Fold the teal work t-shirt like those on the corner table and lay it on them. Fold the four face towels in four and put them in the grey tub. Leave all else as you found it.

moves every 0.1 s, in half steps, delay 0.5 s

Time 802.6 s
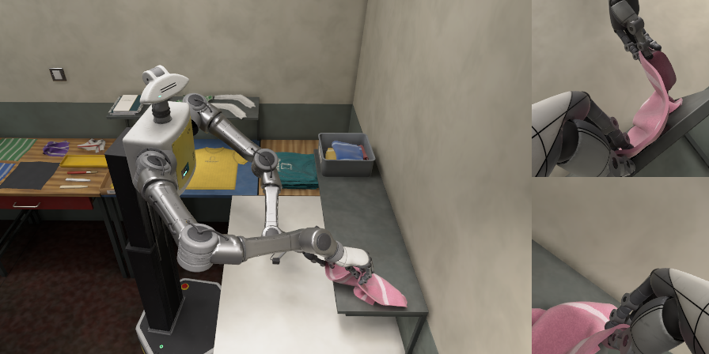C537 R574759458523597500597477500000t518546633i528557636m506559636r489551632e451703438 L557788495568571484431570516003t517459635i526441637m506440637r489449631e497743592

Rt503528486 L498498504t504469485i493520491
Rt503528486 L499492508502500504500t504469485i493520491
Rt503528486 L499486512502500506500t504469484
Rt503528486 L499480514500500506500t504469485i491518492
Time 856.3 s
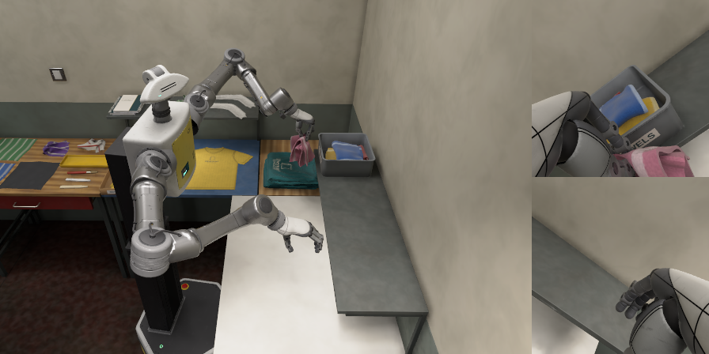C537 R530750481520598500598480500069t512508634i525594635m507594635r489594631e423697427 L546752656507600500400507501000t516464635i526447635m503449635r489451630e459686724

Lt505464484
Lt505464484
Lt505464484
Lt505464484
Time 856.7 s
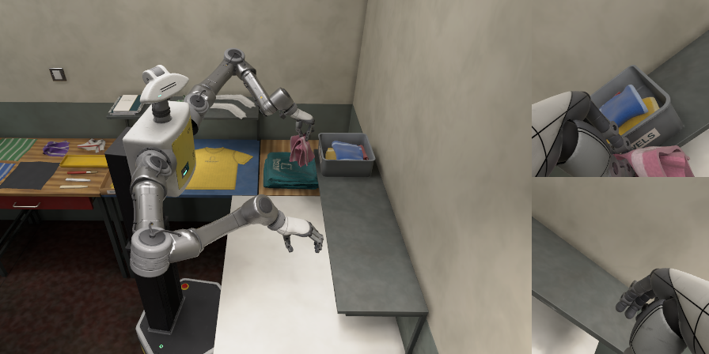C537 R530750481520598500598480500069t512508634i525594635m507594635r489594631e423697427 L546752656507600500400507501000t516464635i526447635m503449635r489451630e459686724

Lt505464484
Lt505464484
Lt505464484
Lt505464484
Lt505464484
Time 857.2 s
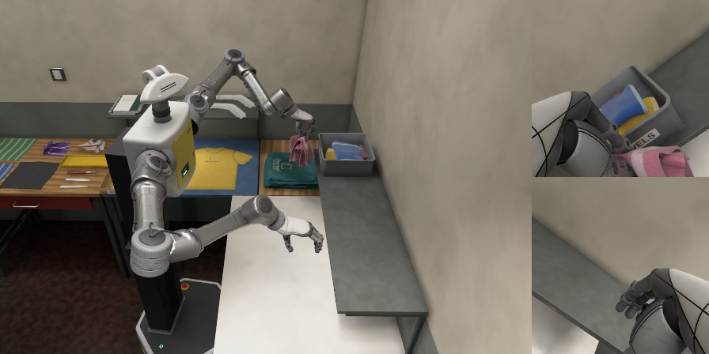C537 R530750481520598500598480500069t512508634i525594635m507594635r489594631e423697427 L546752656507600500400507501000t516464635i526447635m503449635r489451630e459686724

L502500502500500506500t505464484
L510500501501500514500t505464484
L516500501499500518500t505464484
L518500501499500520500t505464484
L518500503499498520500t505464484
L516500501499498520500t505464484e539498479
L514500501502500522500t505464484e540496477
L516498501502500522500t505464484
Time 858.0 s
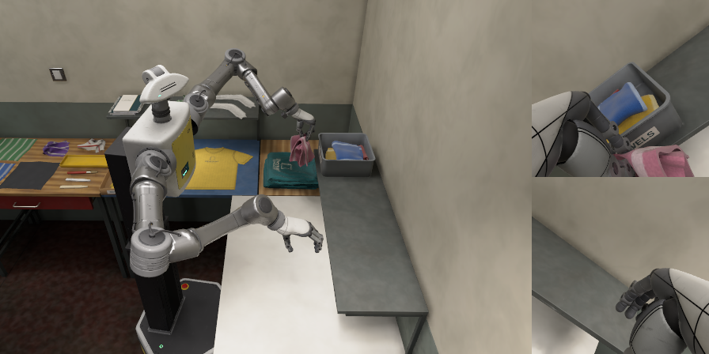C537 R530749481520598500598480500069t512508634i525594635m507594635r489594631e423697427 L547752656502600500400502501000t516464635i526447635m503449635r489451630e461686723

L518500503501500520500t505464484
L518500501499500516500t505464484
L516502501499500516500t505464484
L516502501501500516500t505464484
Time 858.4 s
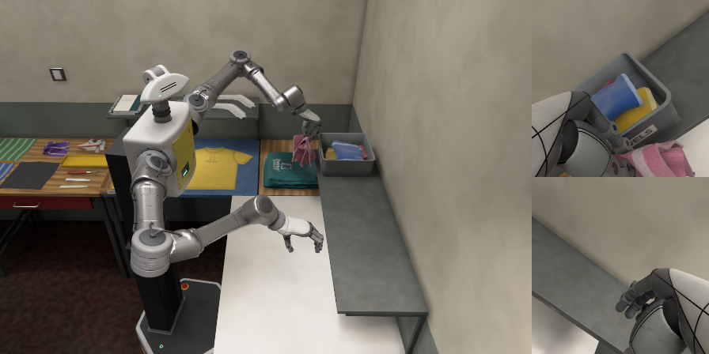C537 R530750481520598500598480500069t512508634i525594635m507594635r489594631e423697427 L551753656487599500401487500000t516464635i526447635m503449635r489451630e468686719

L518502501501500516500t505464484
L518502499501500516500t505464484
L518502499501500516500t505464484
L518502501501500516500t505464484
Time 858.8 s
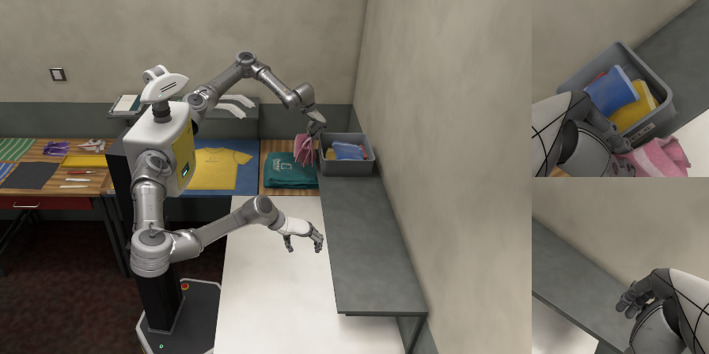C537 R530750481520598500598480500069t512508634i525594635m507594635r489594631e423697427 L555754657472596500404472501000t516464635i526447635m503449635r489451630e475686715

L518502501501500516500t505464484
L516502501501500516500t505464484
L510500499501500512500t505464484
Lt505464484
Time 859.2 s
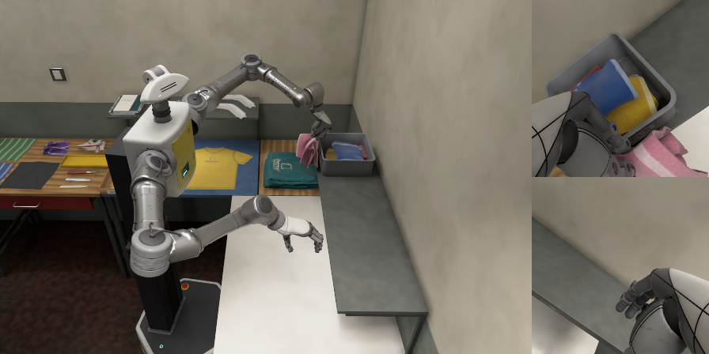C537 R530750481520598500598480500069t512508634i525594635m507594635r489594631e423697427 L558754657461592500408461501000t516464635i526447635m503449635r489451630e482688710

Lt505464484
Lt505464484
Lt505464484
Lt505464484
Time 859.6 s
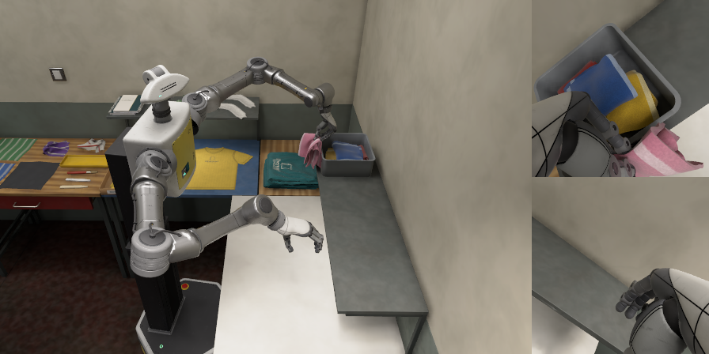C537 R530750481520598500598480500069t512508634i525594635m507594635r489594631e423697427 L562755657449586500414449501000t516464635i526447635m503449635r489451630e489689704

Lt505464484
Lt505464484
L498498500t505464484
Lt505464484
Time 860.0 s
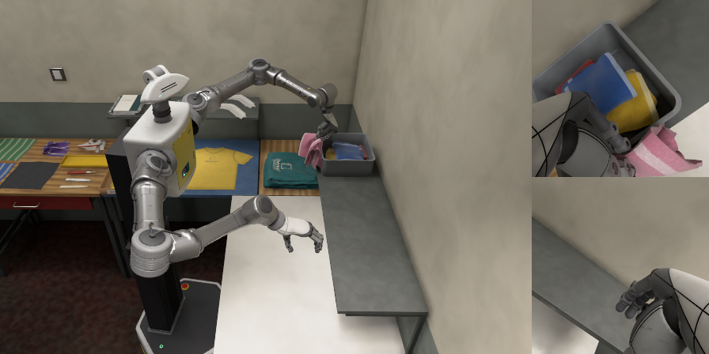C537 R530750481520598500598480500069t512508634i525594635m507594635r489594631e423697427 L563755656448585501415448501000t516464635i526447635m503449635r489451630e490689703

Lt505464484
Lt505464484
Lt505464484
Lt505464484
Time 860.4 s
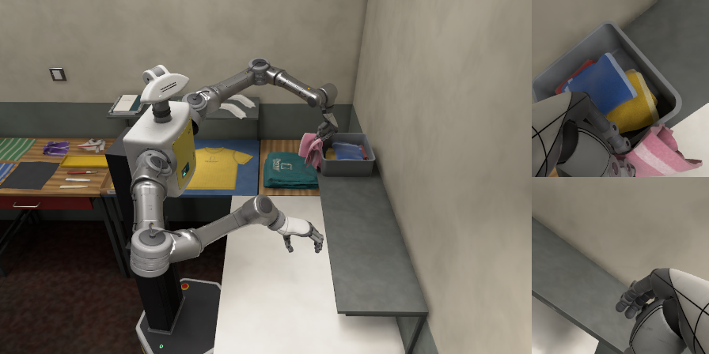C537 R530750481520598500598480500069t512508634i525594635m507594635r489594631e423697427 L563755656448585501415448501000t516464635i526447635m503449635r489451630e490689703

L498498500t505464484
L506498502t505464484
L514498501t505464484
L518498499t505464484
L518500499t505464484
L518500501t505464484
L518498501t505464484
L518498501500500500500t505464484
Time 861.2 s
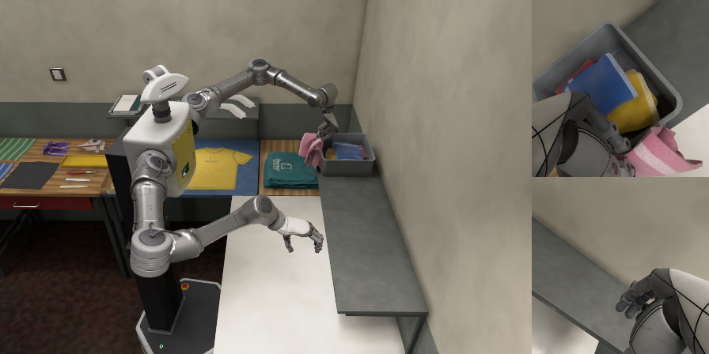C537 R530750481520598500598480500069t512508634i525594635m507594635r489594631e423697427 L564755657448585501415448501000t516464635i526447635m503449635r489451630e491690702

L518498501t505464484
L518498501t505464484e518500477
L518498501t505464484
L520498501t505464484
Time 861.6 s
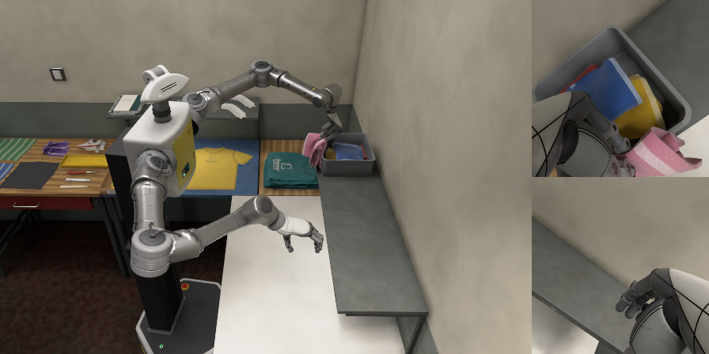C537 R530750481520598500598480500069t512508634i525594635m507594635r489594631e423697427 L568755656447585501415447501000t516464635i526447635m503449635r489451630e494691699

L520498499t505464484
L518500501t505464484
L518500501t505464484
L518498501t505464484
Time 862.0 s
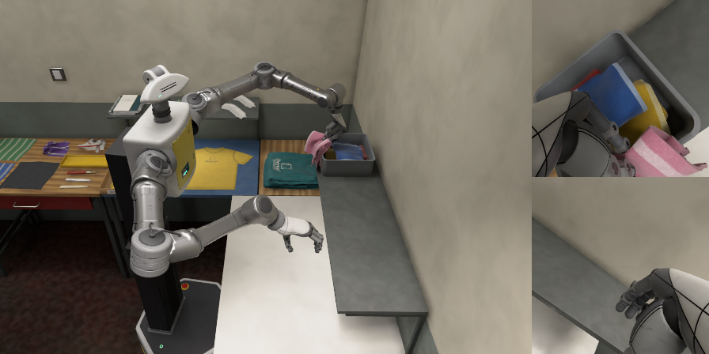C537 R530750481520598500598480500069t512508634i525594635m507594635r489594631e423697427 L573755656447585500415447501000t516464635i526447635m503449635r489451630e497691695

L518498501t505464484
Lt505464484
Lt505464484
L496498500t505464484
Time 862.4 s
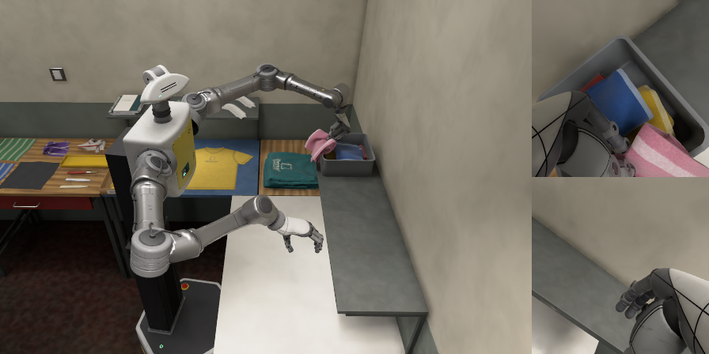C537 R530750481520598500598480500069t512508634i525594635m507594635r489594631e423697427 L578755656447585500415447501000t516464635i526447635m503449635r489451630e500692691

Lt505464484
Lt505464484
Lt505464484
L500498500t505464484
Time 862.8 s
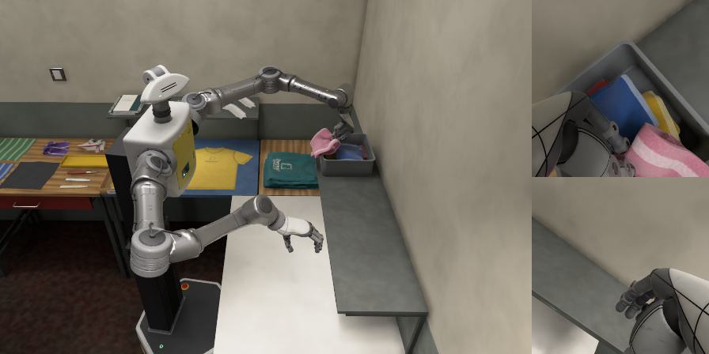C537 R530750481520598500598480500069t512508634i525594635m507594635r489594631e423697427 L582755656447585500415447501000t516464635i526447635m503449635r489451630e502693688

L500498498t505464484
Lt505464484
Lt505464484
Lt505464484
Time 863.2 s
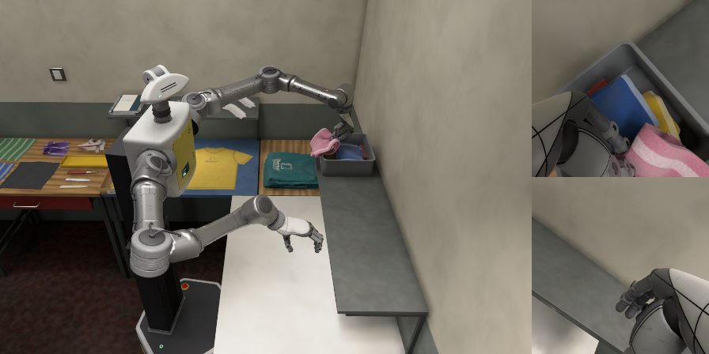C537 R530750481520598500598480500069t512508634i525594635m507594635r489594631e423697427 L581755656447585501415447501000t516464635i526447635m503449635r489451630e502693688

Lt505464484
Lt505464484
Lt505464484
Lt505464484
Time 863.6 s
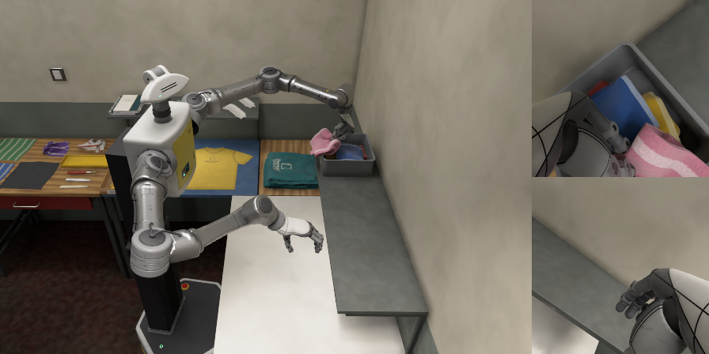C537 R530750481520598500598480500069t512508634i525594635m507594635r489594631e423697427 L582755656447585501415447501000t516464635i526447635m503449635r489451630e503693687

Lt505464484
L502502502t505464484
L510504501t505464484
L516506501t505464484
L518506501500500498500t505464484
L516506499t505464484
L516506501t505464484
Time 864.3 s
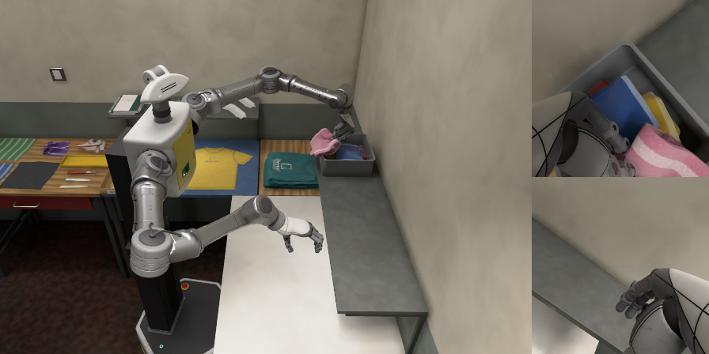C537 R530750481520598500598480500069t512508634i525594635m507594635r489594631e423697427 L582755656447585501415447501000t516464635i526447635m503449635r489451630e503693688

L516506501500500498500t505464484
L514506501t505464484
L514506501502500496500t505464484
L516504501t505464484
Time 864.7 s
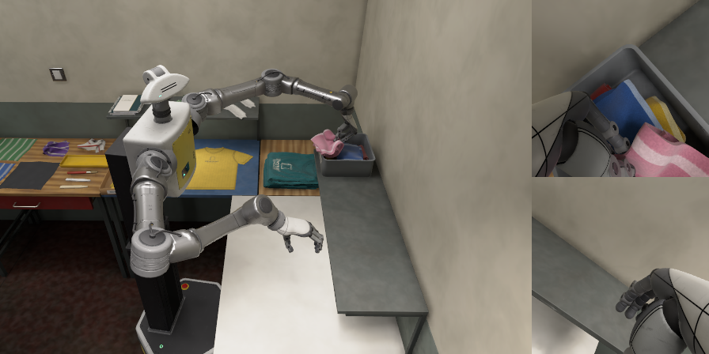C537 R530750481520598500598480500069t512508634i525594635m507594635r489594631e423697427 L586757656448585500415448501000t516464635i526447635m503449635r489451630e505695684

L516504501500500496500t505464484
L516504499500500494500t505464484
L516506501500500494500t505464484
L516506501500500494500t505464484
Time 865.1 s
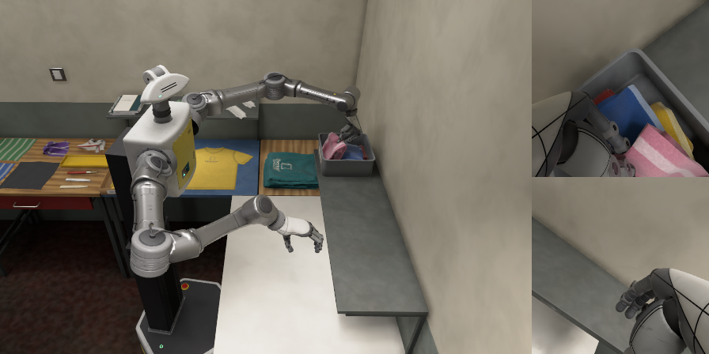C537 R530750481520598500598480500069t512508634i525594635m507594635r489594631e423697427 L590759656449586500414449501000t516464635i526447635m503449635r489451630e508697679

L514506501502500494500t505464484
L514504501502500494500t505464484
L514504499500500494500t505464484
L512502499500500494500t505464484
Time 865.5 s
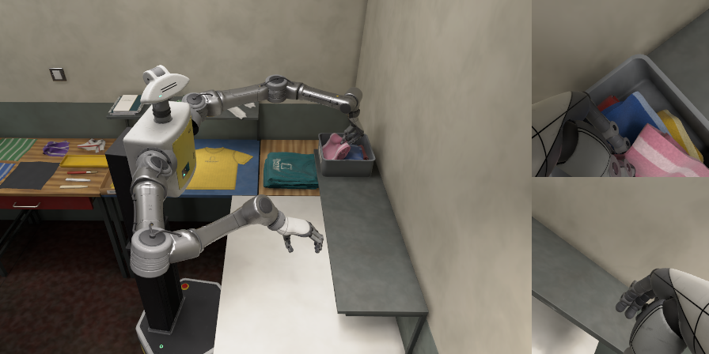C537 R530750481520598500598480500069t512508634i525594635m507594635r489594631e423697427 L595760656451587500413451501000t516464635i526447635m503449635r489451630e509698676

L510500501502500494500t505464484
L508500501502500494500t505464484
L508500501499500492500t505464484
L508502501499500492500t505464484
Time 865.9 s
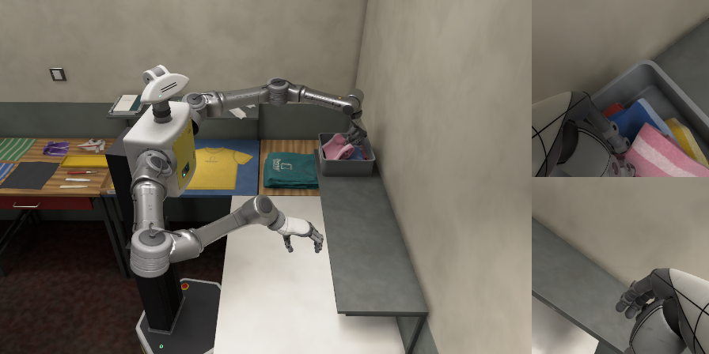C537 R530750481520598500598480500069t512508634i525594635m507594635r489594631e423697427 L599762656455589501411455501000t516464635i526447635m503449635r489451630e511700672

L508502501500500494500t505464484
L510502499500500494500t505464484
L506500500t505464484
Lt505464484
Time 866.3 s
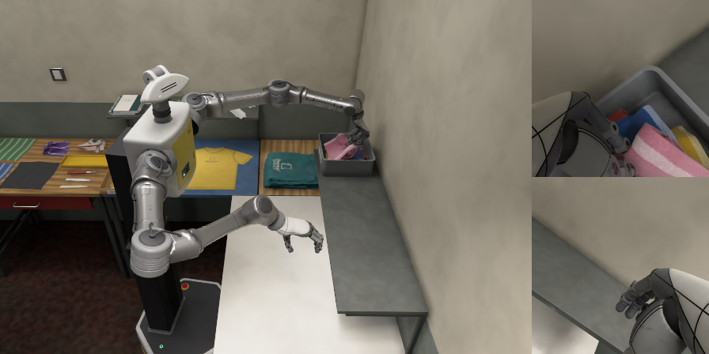C537 R530750481520598500598480500069t512508634i525594635m507594635r489594631e423697427 L602763656458591501409458501000t516464635i526447635m503449635r489451630e512701669

L496498500500500498500t505464484
Lt505464484
Lt505464484
L494496502t505464484
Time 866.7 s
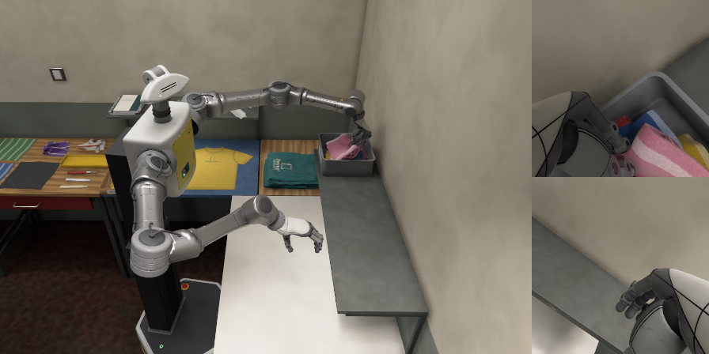C537 R530750481520598500598480500069t512508634i525594635m507594635r489594631e423697427 L605763656462593500407462501000t516464635i526447635m503449635r489451630e512702668

L492492501t505464484
L490488501t505464484
L488488501t504464484
L488488501500500502500t504464484
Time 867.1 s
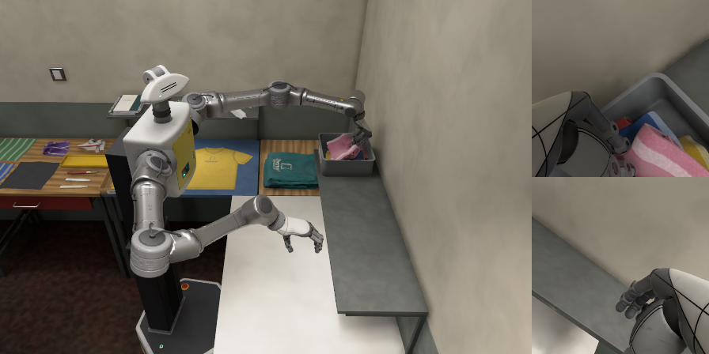C537 R530750481520598500598480500069t512508634i525594635m507594635r489594631e423697427 L606763656463593500407463501000t516464635i526447635m503449635r489451630e512702668

L488488501t504464484e505490488
L488486501t504464484
L488486501t504464484
L488488501500498502500t504464484
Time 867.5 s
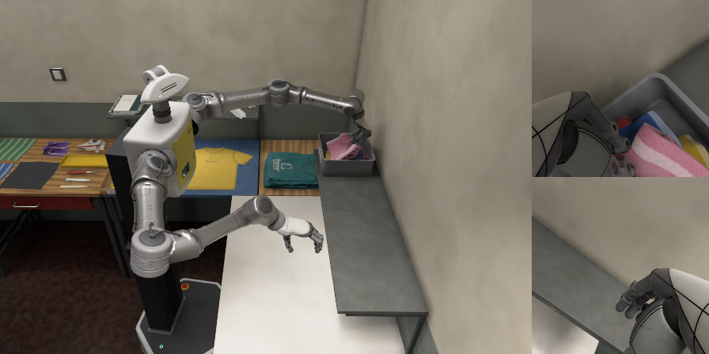C537 R530750481520598500598480500069t512508634i525594635m507594635r489594631e423697427 L605762656463593501407463501000t516464635i526447635m503449635r489451630e512701670

L488486501t504464484
L490484501498500502500t504464484
L490484501t504464484
L488484501500500502500t504464484
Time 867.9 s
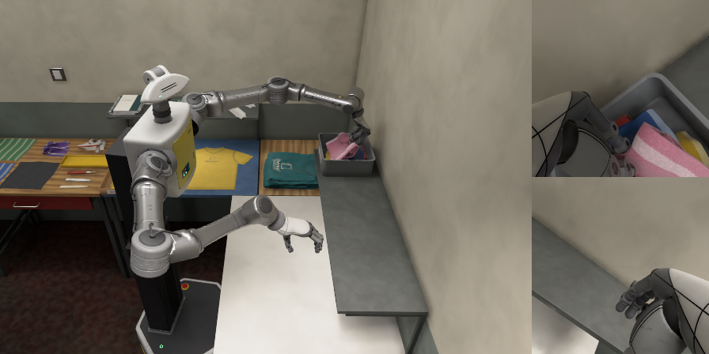C537 R530750481520598500598480500069t512508634i525594635m507594635r489594631e423697427 L603759656462593501407462501000t516464635i526447635m503449635r489451630e511699672

L488484501500500504500t504464484
L488484501t504464484
L488486499500500502500t505464484
L490490501500500502500t505464484
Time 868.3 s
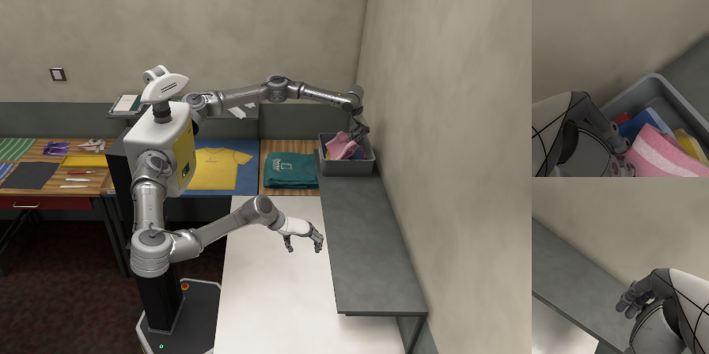C537 R530750481520598500598480500069t512508634i525594635m507594635r489594631e423697427 L602757656461592500408461501000t516464635i526447635m503449635r489451630e510697673

L494494500t505464484
Lt505464484
Lt505464484
Lt505464484
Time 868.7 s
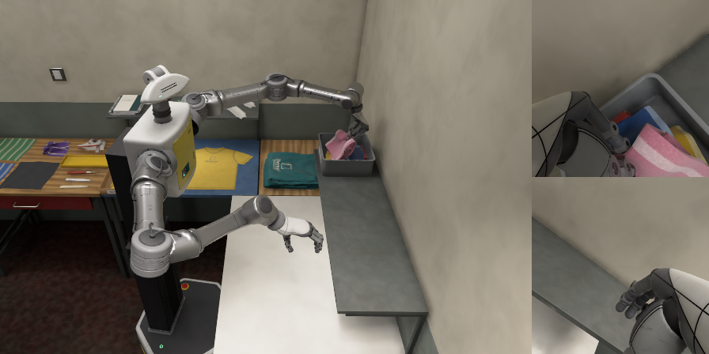C537 R530750481520598500598480500069t512508634i525594635m507594635r489594631e423697427 L600754656459591500409459501000t516464635i526447635m503449635r489451630e510696674

Lt505464484
L494498500t505464484
L492498503t505464484
Lt505464484
Lt505464484
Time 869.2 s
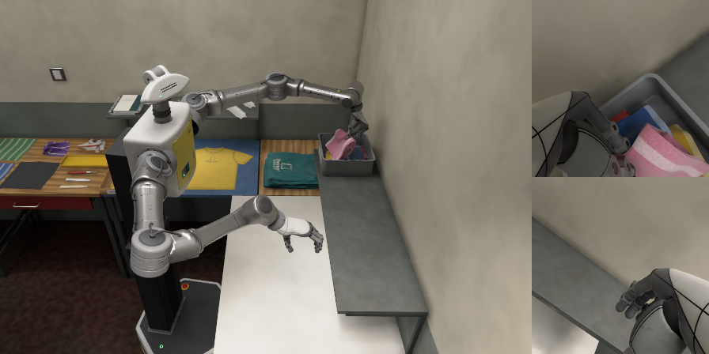C537 R530750481520598500598480500069t512508634i525594635m507594635r489594631e423697427 L600753656458591500409458501000t516464635i526447635m503449635r489451630e510695674

Lt505464484
Lt505464484
Lt505464484
Lt505464484
Lt505464484
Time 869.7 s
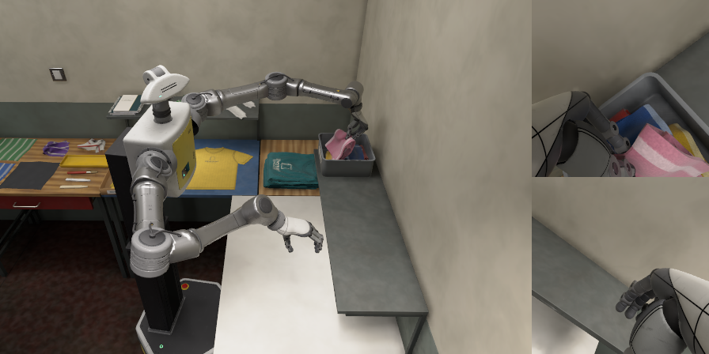C537 R530750481520598500598480500069t512508634i525594635m507594635r489594631e423697427 L599753656458591500409458501000t516464635i526447635m503449635r489451630e509695675

L492492501500500502500t505464484
L488486501500500504500t505464484
L484482499500500506500t505464484
L482480499500500506500t505464484
L484480501500500506500t505464484
L484480501498500506500t505464484
L484480501498500506500t505464484
L482482501500500506500t505464484
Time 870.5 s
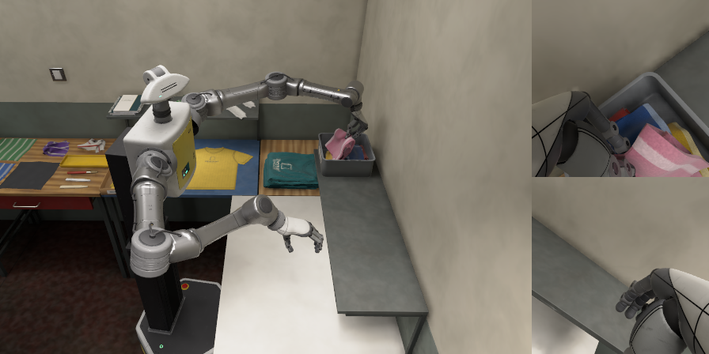C537 R530750481520598500598480500069t512508634i525594635m507594635r489594631e423697427 L598752656457590500410457501000t516464635i526447635m503449635r489451630e509694675

L484482499500500506500t505464484
L484482499500500506500t505464484
L484480501500500504500t505464484
L484480501500500504500t505464484
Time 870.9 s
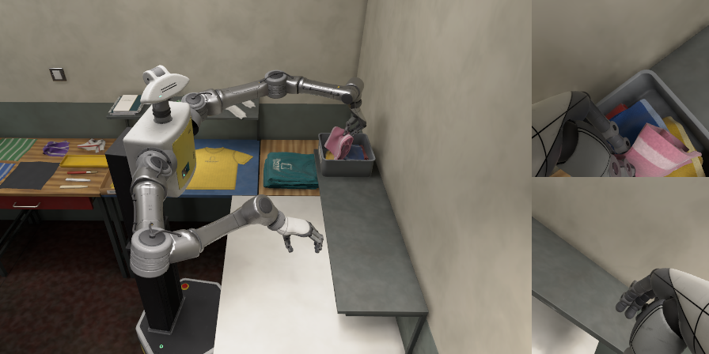C537 R530750481520598500598480500069t512508634i525594635m507594635r489594631e423697427 L595748656453588500412453501000t516464635i526447635m503449635r489451630e509692675

L486480501500500506500t505464484
L486482501500500506500t505464484
L486482499498500504500t505464484
L484482499498500506500t505464484
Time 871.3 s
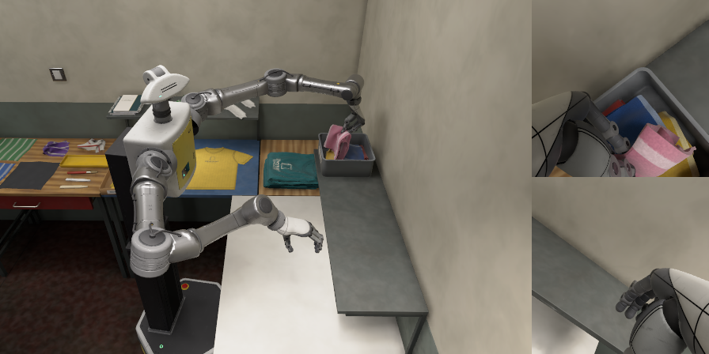C537 R530750481520598500598480500069t512508634i525594635m507594635r489594631e423697427 L593745656449586500414449501000t516464635i526447635m503449635r489451630e509691675

L486486501t505464484
L492492501t505464484
Lt505464484
Lt505464484
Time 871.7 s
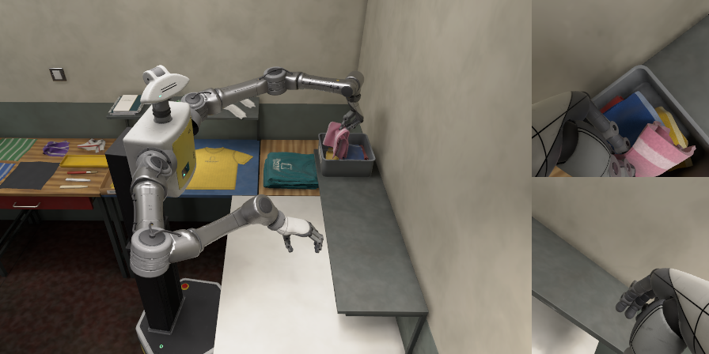C537 R530750481520598500598480500069t512508634i525594635m507594635r489594631e423697427 L590741656447585501415447501000t516464635i526447635m503449635r489451630e509689675

Lt505464484
Lt505464484
Lt505464484
Lt505464484
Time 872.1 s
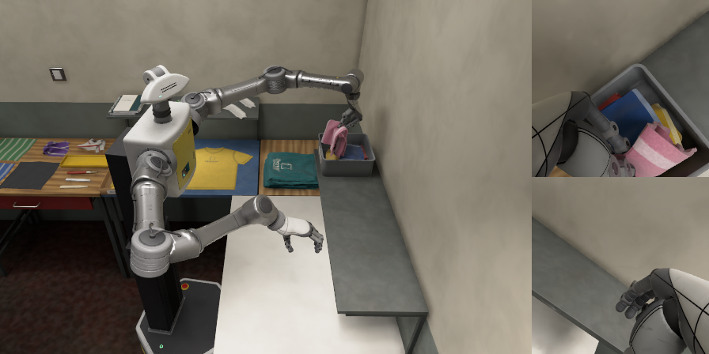C537 R530750481520598500598480500069t512508634i525594635m507594635r489594631e423697427 L588738656444583500417444501000t516464635i526447635m503449635r489451630e508688676

Lt505464484
Lt505464484
Lt505464484
Lt505464484
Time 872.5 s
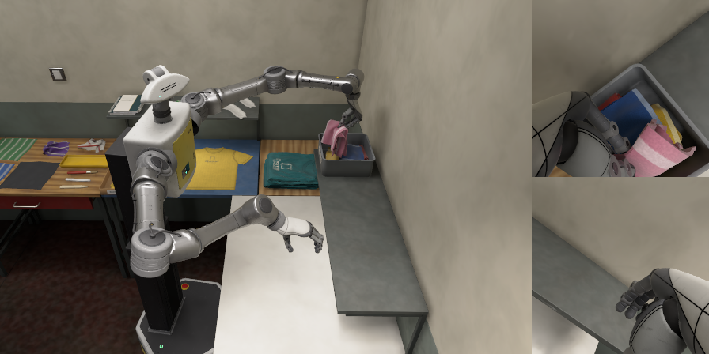C537 R530750481520598500598480500069t512508634i525594635m507594635r489594631e423697427 L588738656444583500417444501000t516464635i526447635m503449635r489451630e508688675

Lt505464484
Lt505464484
Lt505464484
Lt505464484
